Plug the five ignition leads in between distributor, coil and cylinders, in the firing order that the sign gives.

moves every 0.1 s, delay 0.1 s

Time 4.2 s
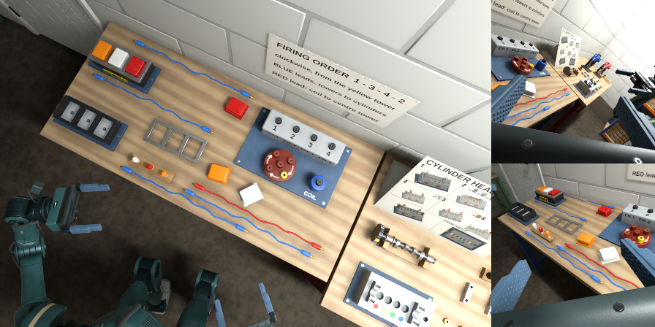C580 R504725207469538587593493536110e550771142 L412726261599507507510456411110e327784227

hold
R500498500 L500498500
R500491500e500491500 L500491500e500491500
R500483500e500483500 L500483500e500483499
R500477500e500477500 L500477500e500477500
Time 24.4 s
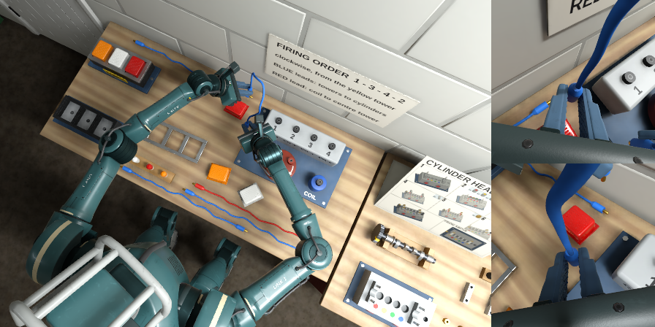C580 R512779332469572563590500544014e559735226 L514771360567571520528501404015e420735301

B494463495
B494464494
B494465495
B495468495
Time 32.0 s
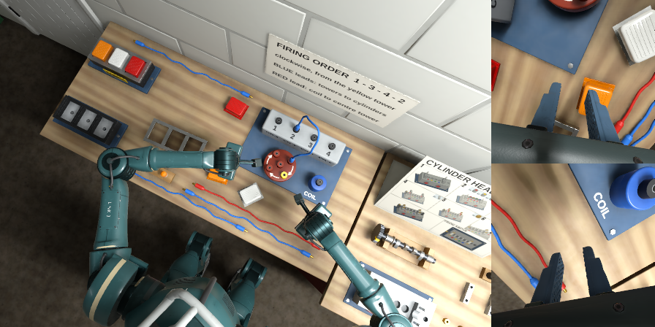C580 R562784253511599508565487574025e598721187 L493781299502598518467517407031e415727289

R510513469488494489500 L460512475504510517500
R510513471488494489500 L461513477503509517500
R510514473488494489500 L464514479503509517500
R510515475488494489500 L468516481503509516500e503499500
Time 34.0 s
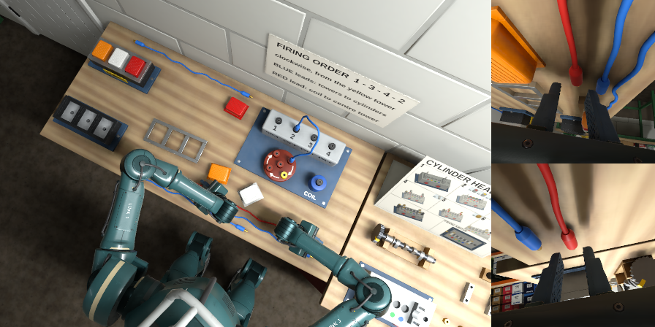C580 R572805230563571469544500590025e588728206 L463804284448571546434500425031e434728288

R500512500 L500512500
R500507501 L500508500
hold
R500501500
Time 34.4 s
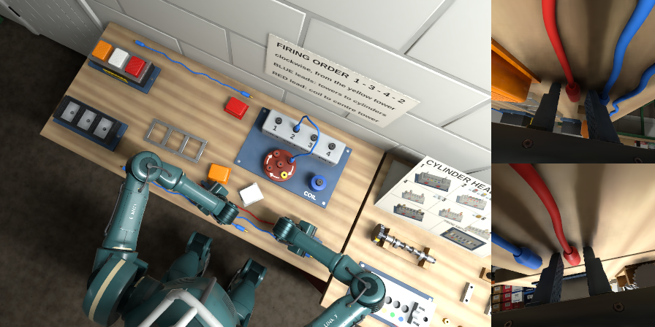C580 R572808230564571469544500590026e587730207 L463808284447571547434500425031e435730288

R500501500500500500474 L500500500500500500469
hold
hold
hold
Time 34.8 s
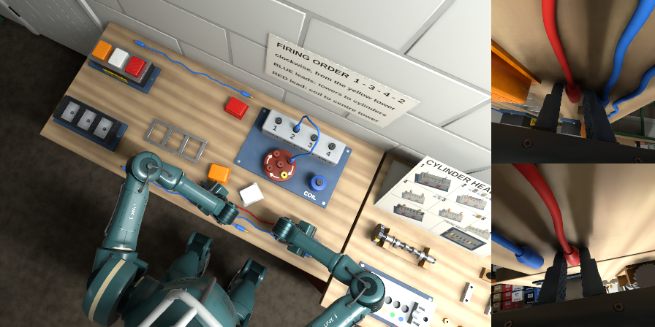C580 R572808230564570468544500590015e587730207 L463808284447571547434500425017e435730288

hold
hold
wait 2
R500499502504502503500 L501496500499498496500
R499497502507503507500 L502491500498495491500
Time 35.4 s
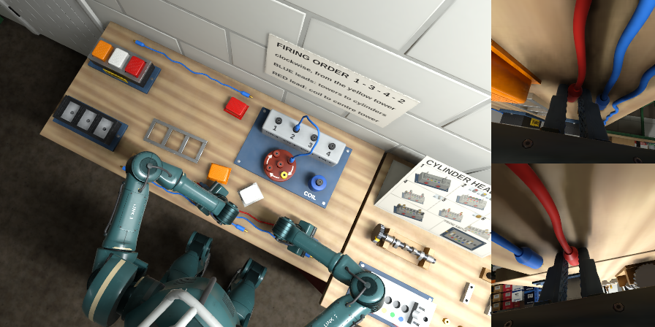C580 R572808230563571469544500590014e588729206 L463808284448571547434500425015e434729288

R498495502510504509500 L503487499497493487500
R497494503511505510500 L504485498496493485500
R497492505511506511500 L506483499496493485500
R498491506511506511500 L508482500496492485500
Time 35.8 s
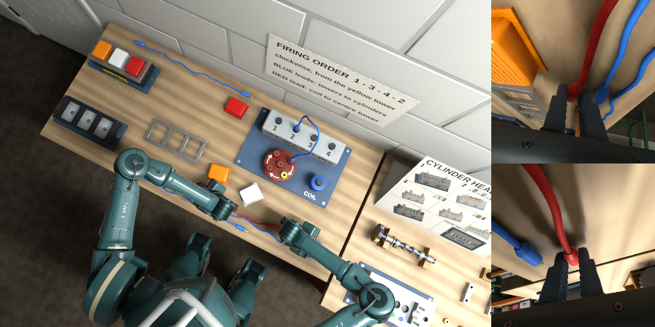C580 R571806231551583476551494586014e593726197 L465802283459583539442509419015e423724289

R498490508512505511500 L511481501496492484500
R498488510512505511500 L513480502496492484500
R499486512512506511500 L515479503496492484500
R500484515512506512500 L519479504496492484500
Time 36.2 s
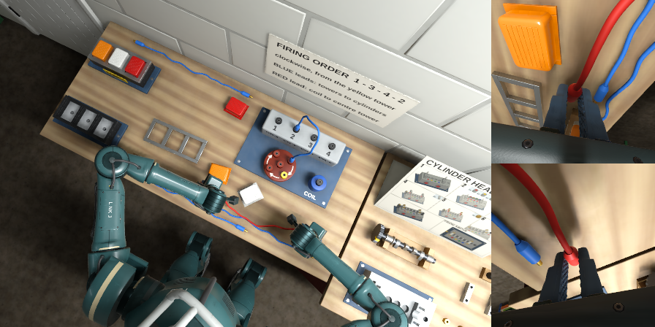C580 R571802235535593488559488580014e598723186 L470794284475592530455516412015e413720289

R500483518512505512500 L524479505496493484500
R500481522512505511500 L529479507496493484500
R501479526512506511500 L534479509496492484500
R502478530512506511500 L538481511496492484500
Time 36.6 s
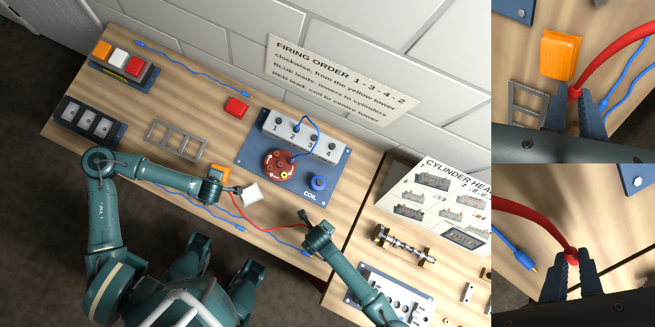C580 R571794243518598503568486572014e600722179 L481785287496597522470520407015e410719288

R503478533512506511500 L543483512496492484500
R503477535513505511500 L546486513496492484500
R503479536513505511500e499496502 L547489513496492484500
R504481536512506511500 L547492514496493484500e519504501
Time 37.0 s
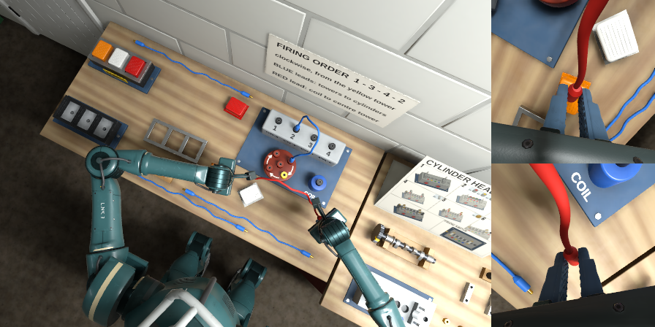C580 R572784258502598520576485563014e600720178 L499778292516597517486519403015e416720289

R503482536512506511500 L546494514497493484500
R503484535512505511500 L545496514497492484500
R503488533512505511500 L542500513496492483500
R502490532512506511500 L540503513496492483500
